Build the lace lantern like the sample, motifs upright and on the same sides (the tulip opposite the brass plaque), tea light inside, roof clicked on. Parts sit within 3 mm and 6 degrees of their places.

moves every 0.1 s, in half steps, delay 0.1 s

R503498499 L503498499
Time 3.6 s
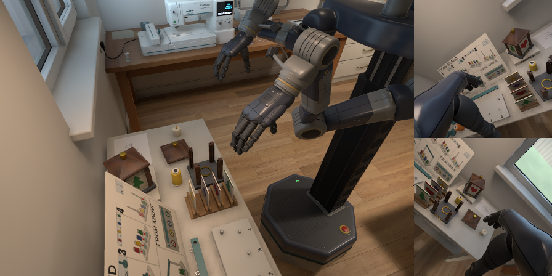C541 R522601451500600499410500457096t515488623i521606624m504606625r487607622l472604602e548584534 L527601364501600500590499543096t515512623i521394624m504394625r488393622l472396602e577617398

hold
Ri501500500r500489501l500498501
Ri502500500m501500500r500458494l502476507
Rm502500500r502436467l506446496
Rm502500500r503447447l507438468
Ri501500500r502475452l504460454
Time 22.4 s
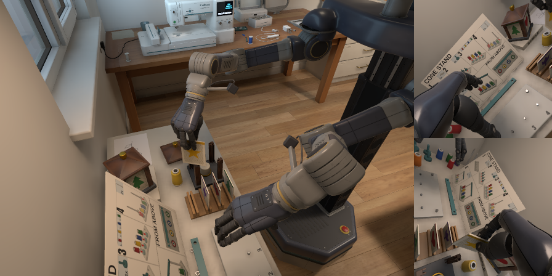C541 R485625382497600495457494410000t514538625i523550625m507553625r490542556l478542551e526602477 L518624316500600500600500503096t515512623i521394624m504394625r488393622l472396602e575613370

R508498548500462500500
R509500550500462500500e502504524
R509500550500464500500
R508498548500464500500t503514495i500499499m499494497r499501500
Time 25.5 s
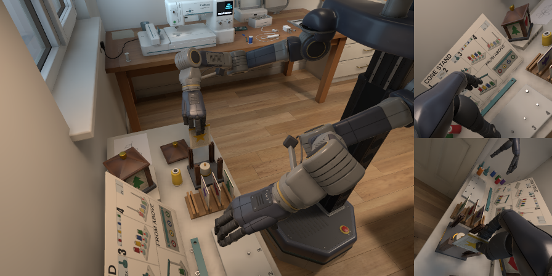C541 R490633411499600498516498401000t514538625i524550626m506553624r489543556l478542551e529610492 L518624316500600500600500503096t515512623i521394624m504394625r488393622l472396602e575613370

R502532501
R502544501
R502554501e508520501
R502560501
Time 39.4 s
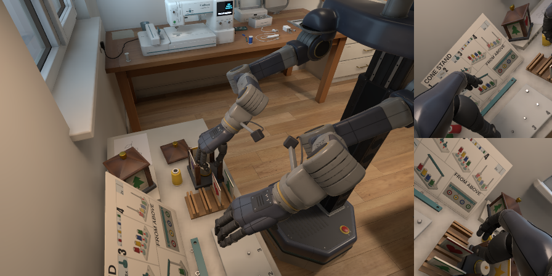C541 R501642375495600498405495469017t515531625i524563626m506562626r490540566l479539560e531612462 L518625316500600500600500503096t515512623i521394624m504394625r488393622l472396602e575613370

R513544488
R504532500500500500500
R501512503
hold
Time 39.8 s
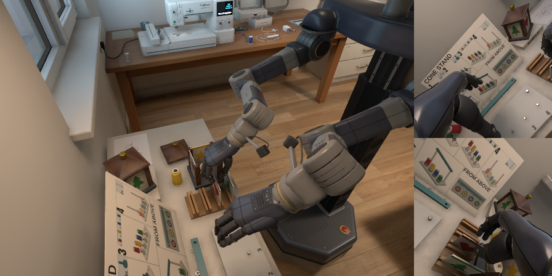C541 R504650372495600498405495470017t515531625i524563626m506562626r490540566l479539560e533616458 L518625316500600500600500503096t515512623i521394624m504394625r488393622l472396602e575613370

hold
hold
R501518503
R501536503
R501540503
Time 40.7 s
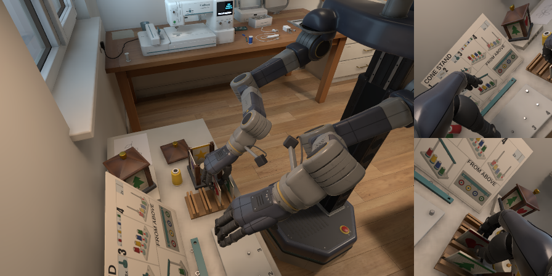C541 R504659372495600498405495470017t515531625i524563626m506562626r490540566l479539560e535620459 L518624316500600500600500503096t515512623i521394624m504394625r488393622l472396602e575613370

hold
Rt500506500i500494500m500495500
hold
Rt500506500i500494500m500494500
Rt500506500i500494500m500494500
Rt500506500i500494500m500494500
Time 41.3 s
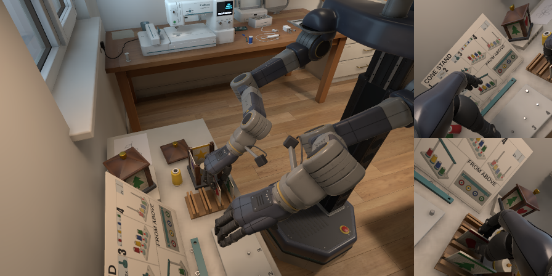C541 R504659372495600498405495470006t515536625i524557626m506557626r490540566l479539560e535620459 L518625316500600500600500503096t515512623i521394624m504394625r488393622l472396602e575613370

Rt500506500i500494500m500495500
R503488503t501506498i499497499m500498499
R503470503t501510496i498496498m500496497r500501498l500501498
R501452503t502514494i498495497m499495496r500500497l501500497e489474496
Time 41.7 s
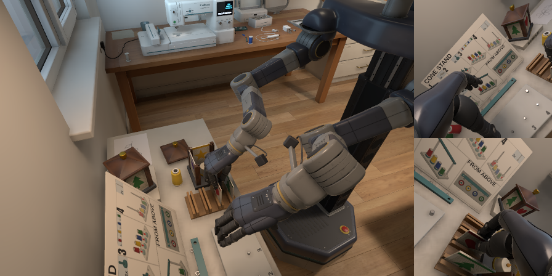C541 R504658372495600498405495470000t515539626i525553627m506554627r490540566l479539560e535620459 L518625316500600500600500503096t515512623i521394624m504394625r488393622l472396602e575613370

R502442501i499497497
R502430501t502514495i499498498r500500497l501500497
R502416501r500500497
R502408505500498500500t502512496i499495498l500500497
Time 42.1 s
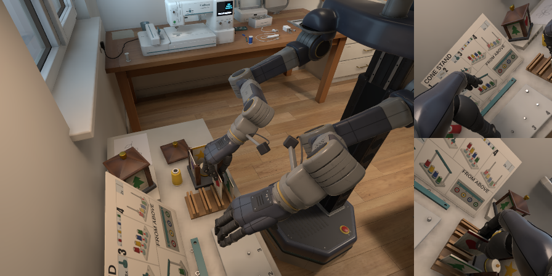C541 R504645372495600498405495470000t515540624i524553626m506554625r491540563l480539557e532614458 L518625316500600500600500503096t515512623i521394624m504394625r488393622l472396602e575613370

R504408512t501511496i499493497r500500497l500500498e485450494
R502424535
R503454567500498500500r499501497l500501498
R503482591
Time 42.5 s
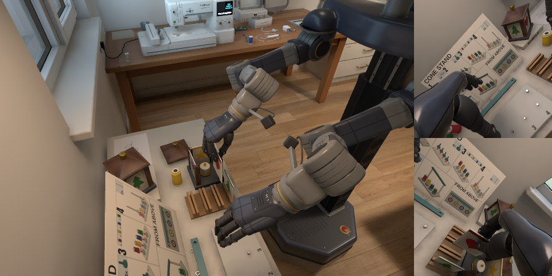C541 R504626375495600498405495469000t515540624i524553625m506554625r491540559l479539554e529605458 L518625316500600500600500503096t515512623i521394624m504394625r488393622l472396602e575614370

R502494599
R502500592500498500500i498495498m500495498r500501499l500501499e498520580
R504504582
R503510561
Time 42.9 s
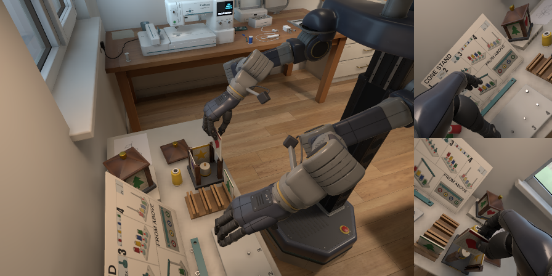C541 R504624393495600498405494468000t515540624i524553625m506554625r490541557l479540552e528610475 L518624316500600500600500503096t515512623i521394624m504394625r488393622l472396602e575613370

R503522533i499494498r500501499l500501499
R502522511
R501510503
hold
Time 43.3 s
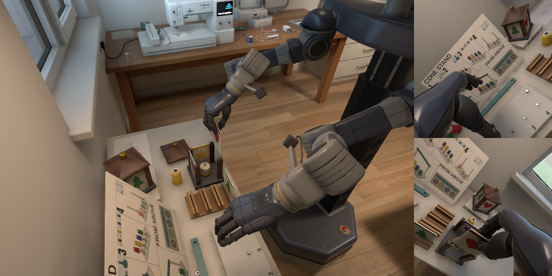C541 R505628404495600498406494468000t515540624i524554625m506554625r490542556l478542551e529614484 L518624316500600500600500503096t515512623i521394624m504394625r488393622l472396602e575613370

hold
R502508501499498502500
R501518503499498504500
R501518503
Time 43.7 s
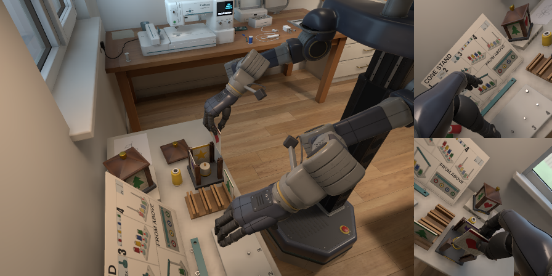C541 R505629404494600498406494467000t515540624i524554625m506554625r490542556l478542551e530615484 L518624316500600500600500503096t515512623i521394624m504394625r488393622l472396602e575613370

R502514501499500502500
R502512501
R502510501
R502506501
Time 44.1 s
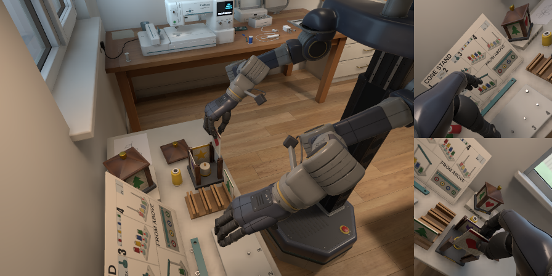C541 R504633404493600497406492467000t515540624i524554625m506554625r490542556l478542551e531618486 L518624316500600500600500503096t515512623i521394624m504394625r488393622l472396602e575613370

hold
hold
hold
R502512501
R502528501
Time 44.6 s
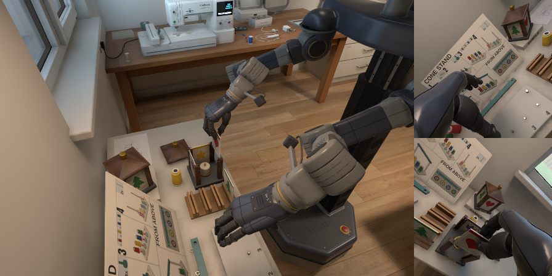C541 R504633404493600497406492467000t515540624i524554625m506554625r490542556l478542551e531618486 L518624316500600500600500503096t515512623i521394624m504394625r488393622l472396602e575613370

R502540501e509518510
R502548501e510520512
R501556503e517528513
R502558501e519530511
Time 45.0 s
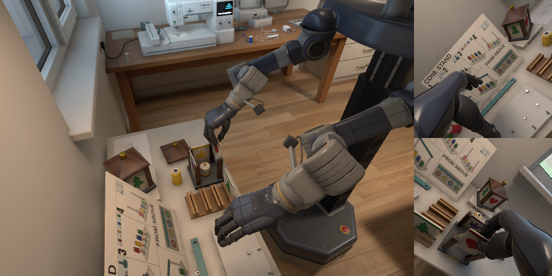C541 R504642404493600497406492467000t515540624i524554625m506554625r490542556l478542551e533622488 L518625316500600500600500503096t515512623i521394624m504394625r488393622l472396602e575614370

R502552501e518526509
R502544501e514520507
R502532501
R502522501
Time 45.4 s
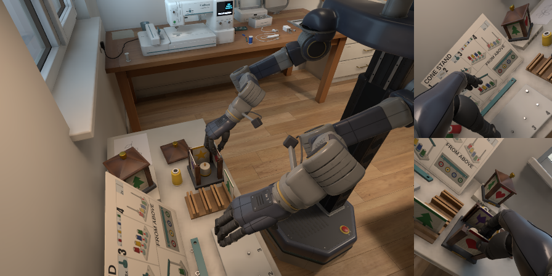C541 R504654404493600497406492467000t515540624i524554625m506554625r490542556l478542551e537628490 L518624316500600500600500503096t515512623i521394624m504394625r488393622l472396602e575613370

R502512501
hold
R502502501500502500500
hold
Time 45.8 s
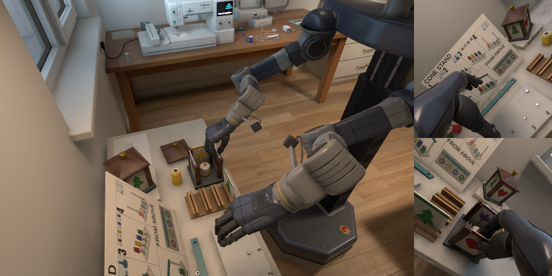C541 R504657404493600497406492467000t515540624i524554625m506554625r490542556l478542551e538629491 L518624316500600500600500503096t515512623i521394624m504394625r488393622l472396602e575613370

hold
Rt500508498i499496499m500496498r500501500
R502500501t500503499i500499499m500498499
Rt500499500i500501500m500501500r500499500
Rt500498500i500502500m500502500r500499500
Rt500497500i500503500m500504500
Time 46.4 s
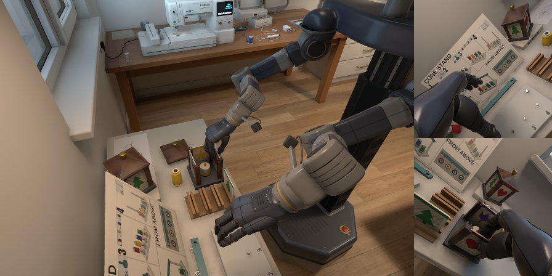C541 R504657404493600497406492468000t514539624i524554625m506554625r490543556l478542551e538629490 L518625316500600500600500503096t515512623i521394624m504394625r488393622l472396602e575613370

Rt500496500i500505500m500505500
Rt501494500i500507500m500506500r500500503l500499504
Rr500499503l500499503
Ri500503500m500503500r500499507l501498506
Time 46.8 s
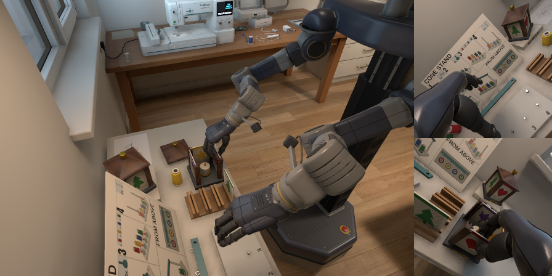C541 R504657404493600497406492468012t515534624i524560625m506560625r490542558l478541553e538630490 L518624316500600500600500503096t515512623i521394624m504394625r488393622l472396602e575613370

Rl500499503
Rt500499500l500500503
Rr500500502l500500502
Rr500500502
hold
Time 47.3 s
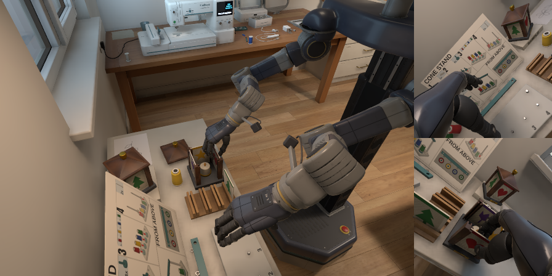C541 R504657404493600497406492468016t515532624i524562625m506562625r490540564l478540558e538630490 L518624316500600500600500503096t515512623i521394624m504394625r488393622l472396602e575613370

Rr500500502l501500501
R502494501
R502474501
R503448499l500499501
R506428489e471460474
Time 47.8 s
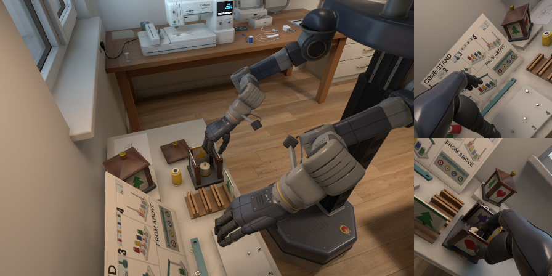C541 R504653404493600497406492468016t515531624i524562625m506562625r490540566l479540559e538629490 L518624316500600500600500503096t515512623i521394624m504394625r488393622l472396602e575613370

R512422474501502498500e467452458
R520444446e474460433
R528474419501502498500e485470413
R534492408e496476407
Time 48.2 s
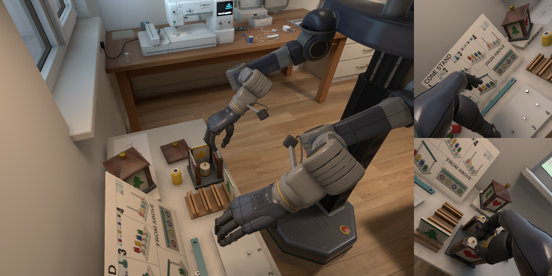C541 R507640395494600497405493468016t515531624i524562625m506562625r490540566l479539560e532620481 L518624316500600500600500503096t515512623i521394624m504394625r488393622l472396602e575614370

R533502410502502501500e503480412
R527522427
R519540449
R511544476498500499500
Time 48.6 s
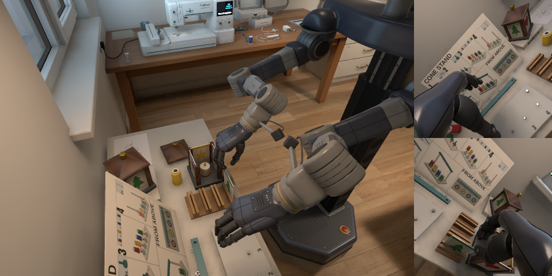C541 R513643377494600499405494470016t515531624i524562625m506562625r490540566l479539560e532616462 L518625316500600500600500503096t515512623i521394624m504394625r488393622l472396602e575614370

R504538495
R501520503
R501506503
hold
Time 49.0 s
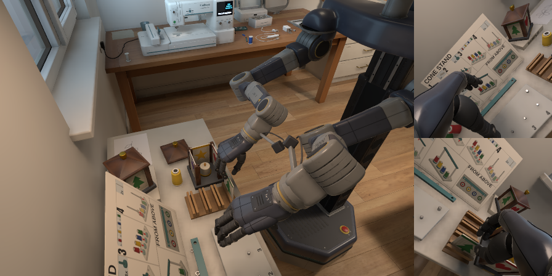C541 R514650375495600498405494470016t515531624i524562625m506562625r490540566l479539560e534620460 L518624316500600500600500503096t515512623i521394624m504394625r488393622l472396602e575613370

hold
R502518501
R502536501
R503542503e506514507
R503534503
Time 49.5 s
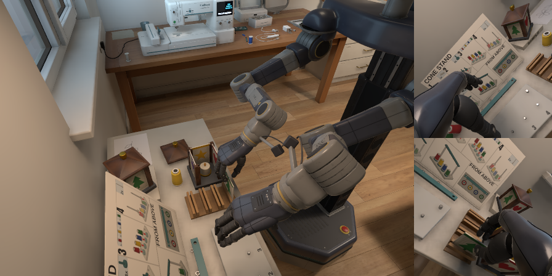C541 R514654375495600498405494470016t515531624i524562625m506562625r490540566l479539560e535622461 L518624316500600500600500503096t515512623i521394624m504394625r488393622l472396602e575613370

R501520503
hold
hold
hold
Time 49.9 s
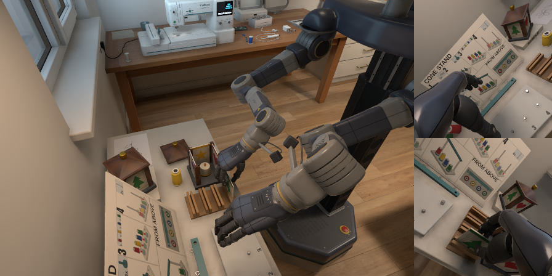C541 R514659375495600498405494470016t515531624i524562625m506562625r490540566l479539560e536624462 L518625316500600500600500503096t515512623i521394624m504394625r488393622l472396602e575613370

Rt500505500i500495500m500495500
hold
Rt500505500i500495500m500495500
Rt500505500i500494500m500495500
Rt500505500i500495500m500495500
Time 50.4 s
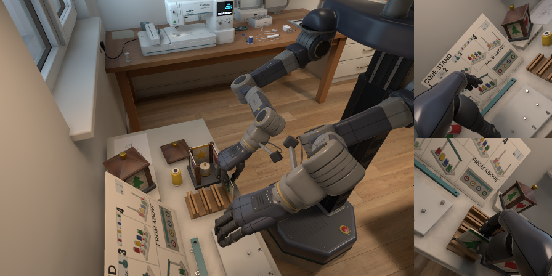C541 R514659375495600498405494470006t515536624i524557626m506557625r490540566l479539560e536623462 L518625316500600500600500503096t515512623i521394624m504394625r488393622l472396602e575613370

Rt500505500i500494500m500495500
Rt500501499i500498499m500499499
Rt500505498i499497499m500498499r500500499l500500499
Rt501510496i498496498m500497498r500500497l501500498
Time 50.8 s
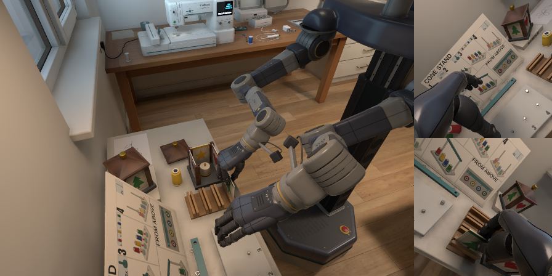C541 R514659375495600498405494470001t515538625i524553626m506554625r490540566l479539560e536623462 L518624316500600500600500503096t515512623i521394624m504394625r488393622l472396602e575613370

Rt501513496i498495498m500496498l501500497
R502486501r500500497
R502466501i499494497m500495497r500500497l501500497
R502446501
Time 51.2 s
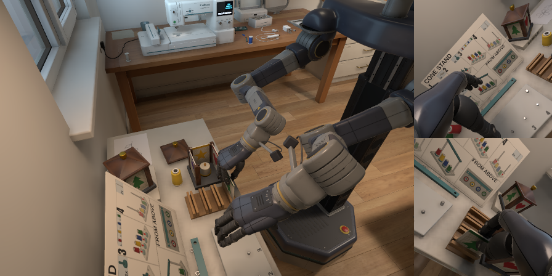C541 R514657375495600498405494470000t515540624i523554626m506554625r491540563l479539557e536623462 L518625316500600500600500503096t515512623i521394624m504394625r488393622l472396602e575613370

R502434501r500500497l501500498
R502428501501496498500i499494498r499500497l500500498e484462490
R502424501501492498500e483458494
R501432503500484500500r500501497l500501498e484466503
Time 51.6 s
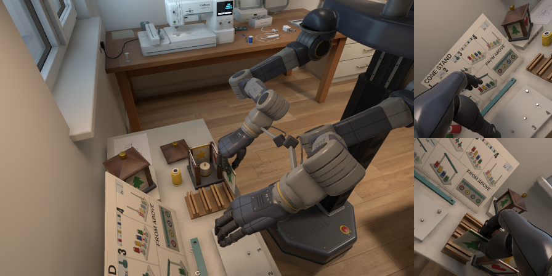C541 R514642375495600498405495468000t515540624i524553625m507554625r490540560l479539554e533617460 L518624316500600500600500503096t515512623i521394624m504394625r488393622l472396602e575613370

R503452503500472500500
R501466503500464500500
R499470502500462500500r499501499l500501499
R499472502500464500500
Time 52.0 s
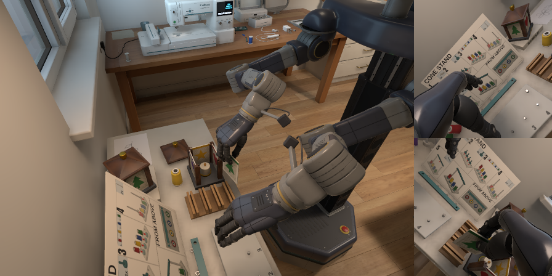C541 R514632375496600497415495448000t515540624i524553625m507554625r491541557l479540552e530612463 L518624316500600500600500503096t515512623i521394624m504394625r488393622l472396602e575614370

R498472506500464500500
R495476509500464500500t502511496r500501499l500501499
R492480510498464499500
R487484512498464499500e496496528
